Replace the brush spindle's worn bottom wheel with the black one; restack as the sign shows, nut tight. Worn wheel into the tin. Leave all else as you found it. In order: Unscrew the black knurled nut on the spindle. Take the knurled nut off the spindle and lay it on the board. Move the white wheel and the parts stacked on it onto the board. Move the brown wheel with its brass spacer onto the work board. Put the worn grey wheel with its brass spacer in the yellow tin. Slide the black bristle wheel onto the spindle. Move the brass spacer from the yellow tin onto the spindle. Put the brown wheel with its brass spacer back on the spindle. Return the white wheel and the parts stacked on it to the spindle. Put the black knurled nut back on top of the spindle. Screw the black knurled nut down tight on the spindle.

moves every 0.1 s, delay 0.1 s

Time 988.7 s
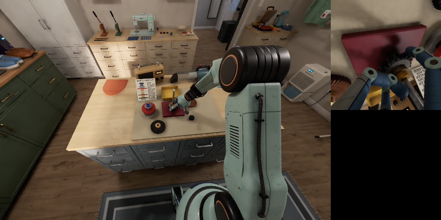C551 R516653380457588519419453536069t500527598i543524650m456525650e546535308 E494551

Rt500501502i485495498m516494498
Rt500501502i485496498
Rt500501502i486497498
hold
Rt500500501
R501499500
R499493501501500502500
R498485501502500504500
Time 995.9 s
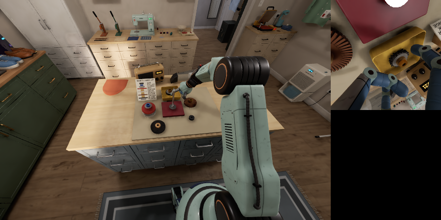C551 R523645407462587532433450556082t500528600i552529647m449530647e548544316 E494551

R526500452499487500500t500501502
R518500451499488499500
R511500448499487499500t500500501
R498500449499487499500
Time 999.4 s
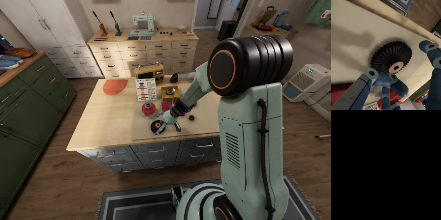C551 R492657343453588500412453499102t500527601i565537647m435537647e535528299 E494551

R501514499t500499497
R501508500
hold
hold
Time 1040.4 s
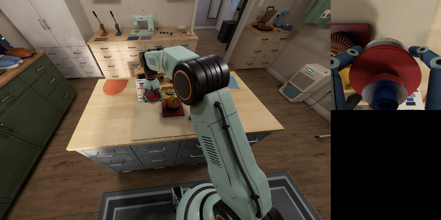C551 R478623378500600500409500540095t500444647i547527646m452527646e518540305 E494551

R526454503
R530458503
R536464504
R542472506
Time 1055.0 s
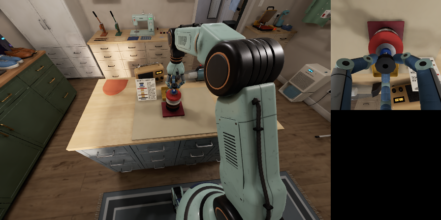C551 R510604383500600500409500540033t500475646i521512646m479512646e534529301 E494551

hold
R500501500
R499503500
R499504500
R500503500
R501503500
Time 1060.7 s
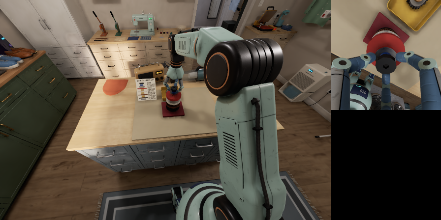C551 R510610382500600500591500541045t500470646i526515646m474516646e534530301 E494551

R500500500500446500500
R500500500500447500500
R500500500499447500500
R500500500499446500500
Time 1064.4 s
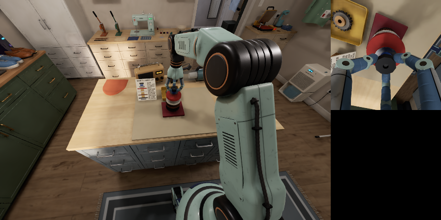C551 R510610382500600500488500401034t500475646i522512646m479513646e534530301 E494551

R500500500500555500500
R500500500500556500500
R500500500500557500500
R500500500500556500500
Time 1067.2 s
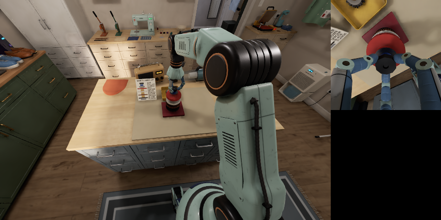C551 R510610382500600500548500412034t500475646i521512646m479512646e534530301 E494551

hold
Rt500507498i490494496m509494496
R500500500500499500500t500502499i497498499m503498499
R500500500500497500500t500499500i501501500m499501500
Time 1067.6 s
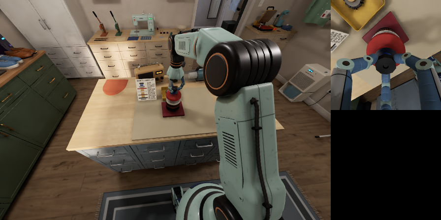C551 R510610382500600500547500412034t500475646i522512646m478513646e534530301 E494551

R500500500500490500500t500497500i503502500m497502500
R500500500500480500500t500496500i503502500m497502500
R500500500500465500500
R500500500500453500500i502501500m498501500
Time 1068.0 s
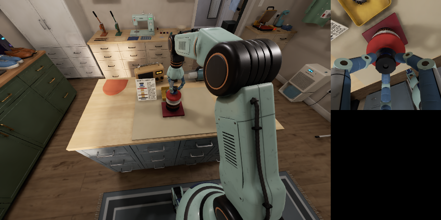C551 R510610382500600500565500424041t500471646i524514646m475514646e534530301 E494551

R500500500500448500500i502501500
R500500500500447500500t500499500
R500500500500447500500
R500500500500446500500
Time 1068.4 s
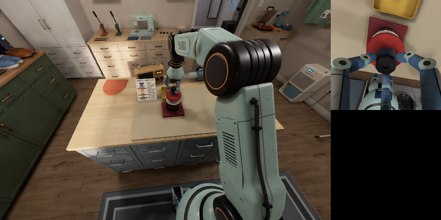C551 R510610382500600500600500501045t500469646i526516647m474515646e534530301 E494551

R500500500500445500500
R500500500500447501500m499500500
R500500500500447501500
R500500500500447500500
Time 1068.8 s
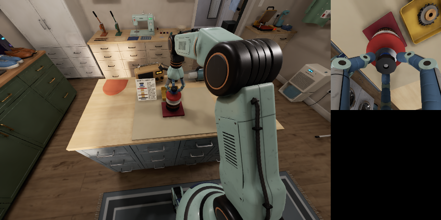C551 R510610382500600500575500567045t500469646i526516647m473515646e534530301 E494551

R500500500500446499500
R500500500500445500500
R500500500499447500500
R500500500500446500500
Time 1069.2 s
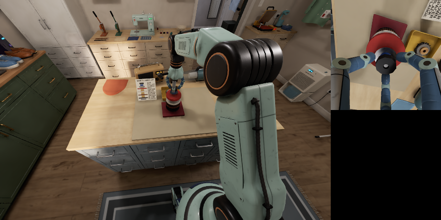C551 R510610382500600500494500600046t500469646i526516647m473515646e534530301 E494551

R500500500500445500500
R500500500500446500500
R500500500500446500500
R500500500500447500500
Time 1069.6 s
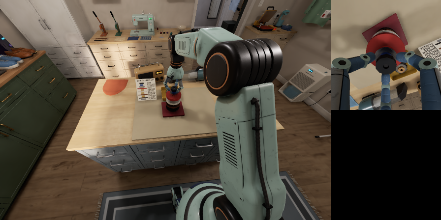C551 R510610382500600500430500572046t500469646i526516647m473515646e534530301 E494551

R500500500500446500500
R500500500500445500500
R500500500500447500500
R500500500500446500500
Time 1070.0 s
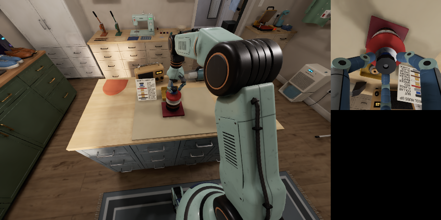C551 R510610382500600500400500490046t500469646i526516647m473515646e534530301 E494551

R500500500500445500500
R500500500500445500500
R500500500500445500500
R500500500500445500500
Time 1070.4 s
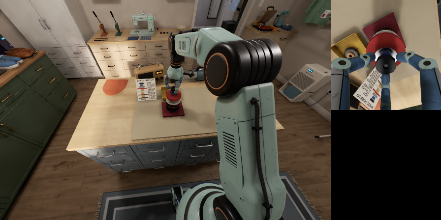C551 R510610382500600500431500427046t500469646i526516647m473515646e534530301 E494551

R500500500500446500500
R500500500500449500500
R500500500500468500500
hold
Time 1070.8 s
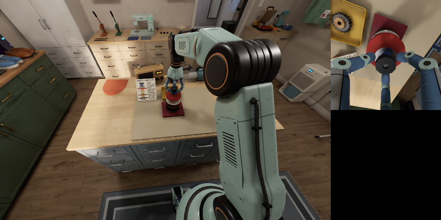C551 R510610382500600500499500400046t500469646i526516647m473515646e534530302 E494551

hold
R500500500501500500500
hold
R500500500500500500500
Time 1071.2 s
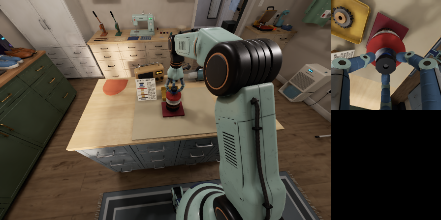C551 R510610382500600500503500400046t500469646i526516647m473515646e534530301 E494551

Rt500504500i496497500m504498500
R500500500
Rt500504500i496497500m504498500
Rt500504500i496498500m504498500
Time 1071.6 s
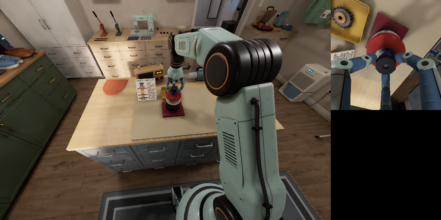C551 R510610382500600500503500400039t500473646i523513647m476513646e534530301 E494551

Rt500504500i496498500m504498500
Rt500501500i497499499m503499499
Rt500505498i492495497m508496497
Rt500509496i487492494m513493494
R500500500500504500500t500511495i486492493m514492493
R500500500500523500500t500510496m513493494
R500500500500544500500
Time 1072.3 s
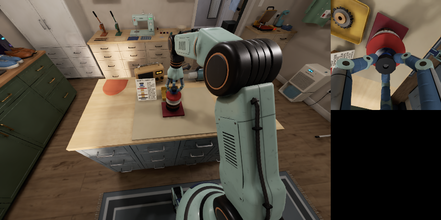C551 R510610382500600500496500400034t500475646i522512646m479513646e534530301 E494551

R500499500500553500500
R500499500500556500500m512492495
R500500500500556500500
R500500500500556500500
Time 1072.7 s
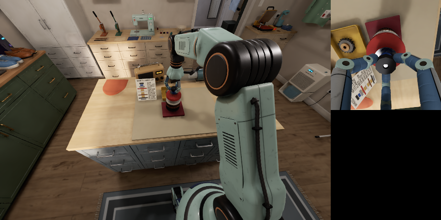C551 R510610382500600500427500432034t500475646i522512646m479513646e534530301 E494551

R500499500500556500500
R500499500500556500500
R500500500500556500500
R500500500500556500500
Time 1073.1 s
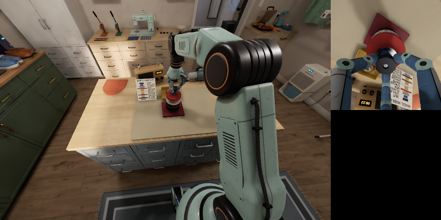C551 R510610382500600500400500497034t500475646i522512646m479513646e534530301 E494551

R500500500500556500500
R500500500500555500500
R500499500500555500500
R500499500500556500500i486494494m512491494
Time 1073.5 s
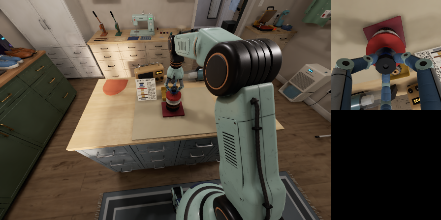C551 R510610382500600500439500579034t500475646i522512646m479513646e534530301 E494551

R500500500500556500500
R500500500500556500500
R500499500500556500500
R500500499500557500500
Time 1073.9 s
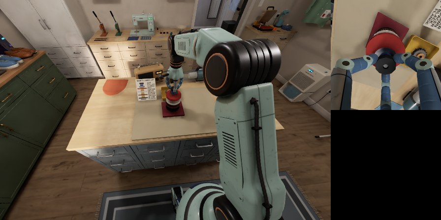C551 R510610383500600500507500600034t500475646i521512646m478512646e534530301 E494551

R500500499500556500500
R500499500500555500500
R500500500500555500500
R500500499501555500500
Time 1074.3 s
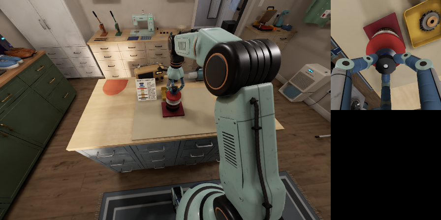C551 R510610382500600500579500561034t500475646i521512646m478512646e534530301 E494551

R500499499500555500500
R500499500500555500500
R500500500500555500500
R500500500500556500500
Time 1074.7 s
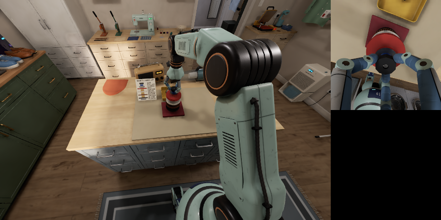C551 R510610382500600500597500474034t500475646i521512646m478512646e534530301 E494551

R500500500500557500500
R499499500500552499500
R499499500500533499500
R500500500500512500500
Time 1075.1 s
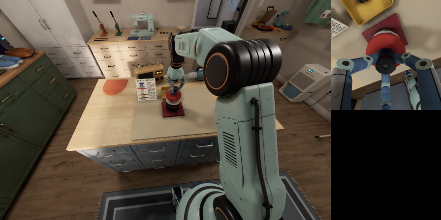C551 R510610382500600500551500414034t500475646i521512646m478512646e534530301 E494551

hold
hold
R500499500500499500500t500505498i493497497m506495497
R500499500500497500500t500499500i499500500m501500500
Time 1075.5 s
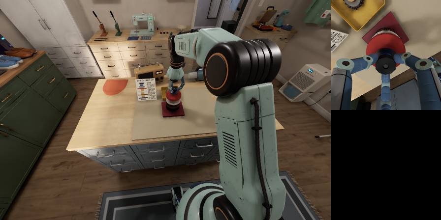C551 R510611382500600500547500412034t500475646i521512646m478512646e534530301 E494551

R500500500500490500500t500498500i502501500m498501500
R500500500500481500500t500496500i504502500m497502500
R500500500500466500500
R500500500500452500500
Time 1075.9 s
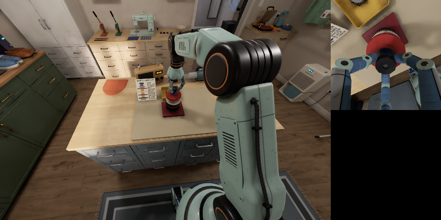C551 R510610382500600500559500419039t500472646i524514647m476513646e534530301 E494551

R500500500500447500500i502501500m498501500
R500500500500446500500t500499500
R500500500500445500500m499501500
R500500500500446500500
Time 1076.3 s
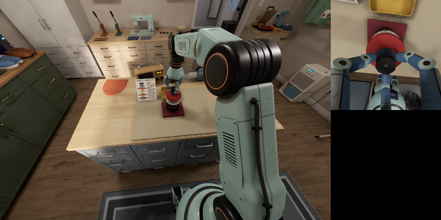C551 R510610382500600500598500482044t500470646i526515647m474515646e534530301 E494551

R500500500500447500500
R500500500500446500500
R500500500499447500500
R500500500499446500500
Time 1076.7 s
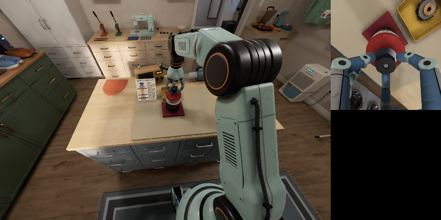C551 R510610382500600500575500566045t500469646i527515647m474515646e534530301 E494551

R500500500500447500500
R500500500500446500500
R500500500500445500500
R500500500500446500500
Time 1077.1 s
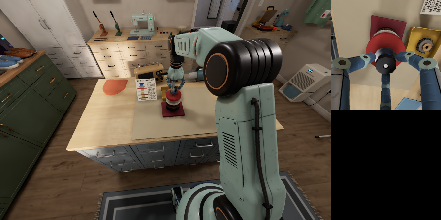C551 R510610382500600500514500599045t500469646i527515647m474515646e534530301 E494551

R500500500499447500500
R500500500499446500500
R500500500500446500500
R500500500500447500500
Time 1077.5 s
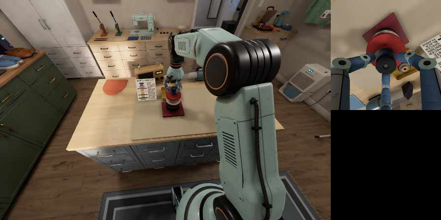C551 R510610382500600500430500572045t500469646i527515647m474515646e534530301 E494551

R500500500500446500500
R500500500500447500500
R500500500500446500500
R500500500500445500500
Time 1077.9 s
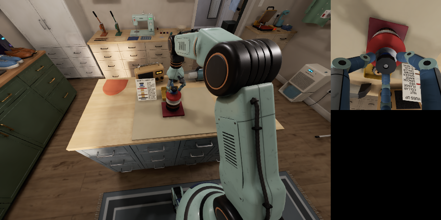C551 R510610382500600500400500510045t500469646i527515647m474515646e534530301 E494551

R500500500500447500500
R500500500500446500500
R500500500500446500500
R500500500500447500500
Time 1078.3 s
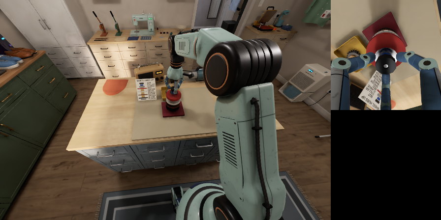C551 R510610382500600500431500428045t500469646i527515647m474515646e534530301 E494551

R500500500500446500500
R500500500500450500500
R500500500500468500500
hold
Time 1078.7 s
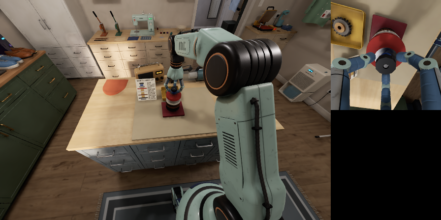C551 R510610382500600500492500400045t500469646i527515647m474515646e534530301 E494551

hold
hold
Rt500504500i496498500m504498500
hold
Ri496498500m504498500
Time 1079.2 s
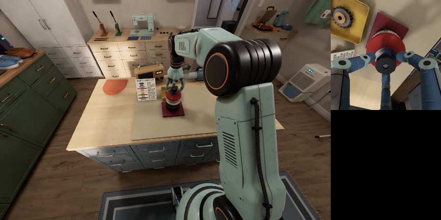C551 R510610382500600500503500400042t500471646i525514647m475514646e534530301 E494551

Rt500504500i496498500m504498500
Ri496497500m500499500
Rt500501500i497498499m503498499
Rt500505498i492495496m508495496
Rt500507497i490494495m511494495
R500500500500512500500i491495496m510495496
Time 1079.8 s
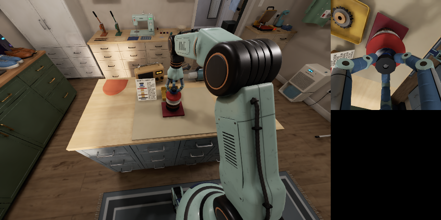C551 R510610382500600500503500400035t500474646i522513646m478513646e534530301 E494551

R500500500500534500500
R500499500500550500500m509494496
R500499500500556500500i489495496m510493496
R500500500500556500500t500508497i488494495m511492495
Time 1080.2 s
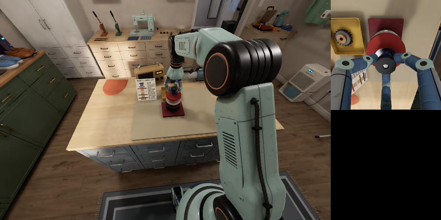C551 R510611382500600500442500419035t500475646i522512646m479513646e534530301 E494551

R500500500500555500500t500509496i486494494m512492494
R500500500500555500500
R500499500500556500500m512492495
R500499500500556500500t500509497
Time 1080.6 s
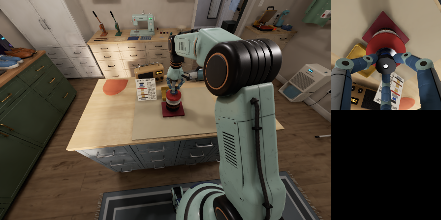C551 R510611382500600500401500487034t500475646i522512646m479513646e534530301 E494551

R500499500500556500500
R500499500500556500500
R500500500500556500500
R500500500500556500500
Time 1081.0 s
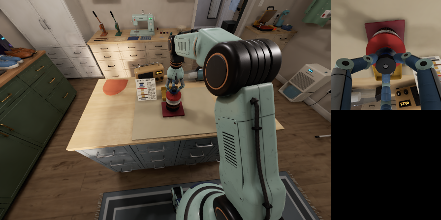C551 R510611382500600500424500565034t500475646i522512646m479513646e534530301 E494551

R500499500500556500500
R500499500500557500500
R500500499500557500500
R500500499500555500500
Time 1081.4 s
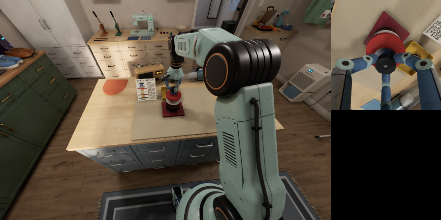C551 R510611382500600500487500599034t500475646i522512646m479513646e534530301 E494551

R500499500500555500500
R500499500500556500500
R500500500500556500500m512491494
R500500500500556500500
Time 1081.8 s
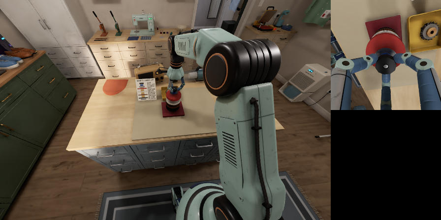C551 R510611382500600500572500569034t500475646i522512646m479513646e534530302 E494551

R500499500500556500500
R500499500500555500500
R500500500501556500500
R500500500501555499500
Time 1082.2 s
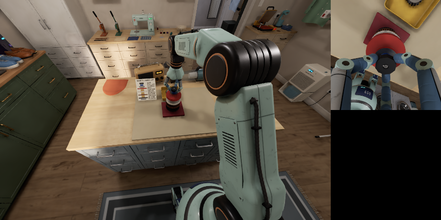C551 R510611382500600500600500494034t500475646i521512646m478513646e534530301 E494551

R500499500500556500500
R500500500500556500500
R500500500500555500500
R499499500500544500500
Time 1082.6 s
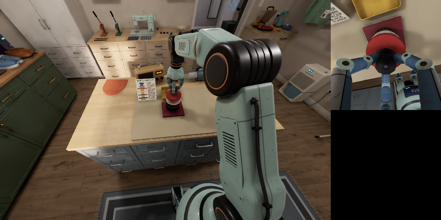C551 R510611382500600500571500429034t500475646i521512646m478513646e534530301 E494551

R500499500500522500500
hold
hold
hold
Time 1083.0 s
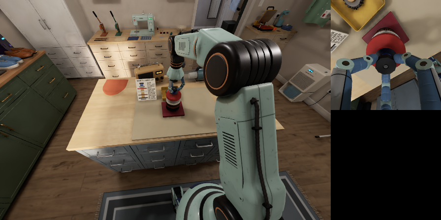C551 R510611382500600500547500412034t500475646i521512646m478513646e534530301 E494551

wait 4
R500499500500499500500t500505498i493497497m506495497
R500499500500497500500t500501500i499500500m501500500
R500499500500490500500t500498500i502501500m498501500
R500499500500481500500t500496500i503502500m497502500
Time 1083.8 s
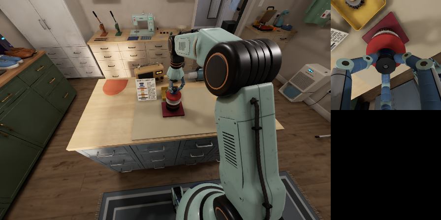C551 R510611382500600500550500414036t500474646i522513647m477513646e534530301 E494551

R500499500500466500500
R500500500500453500500
R500500500500448500500i502501500m499501500
R500500500500446500500t500499500m499501500
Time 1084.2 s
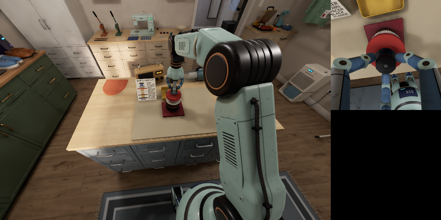C551 R510610382500600500592500462043t500470646i525515646m475515646e534530301 E494551

R500500500500445500500m499501500
R500500500500445500500i501500500
R500500500500445500500m499500500
R500500500500446500500
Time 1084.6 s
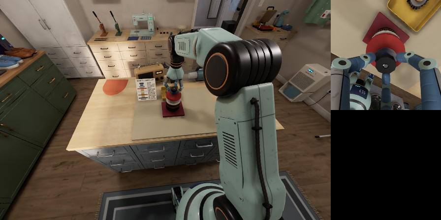C551 R510610382500600500591500541045t500470646i526515646m474516646e534530301 E494551

R500500500500447500500
R500500500500446500500
R500500500499446500500
R500500500499446500500
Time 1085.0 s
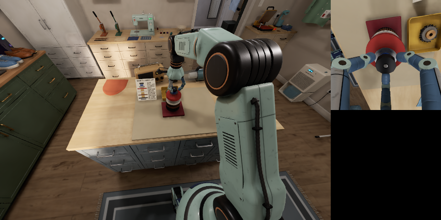C551 R510610382500600500542500591045t500469646i526515646m473515646e534530301 E494551

R500500500500447500500
R500500500500447500500
R500500500500447500500
R500500500500446500500
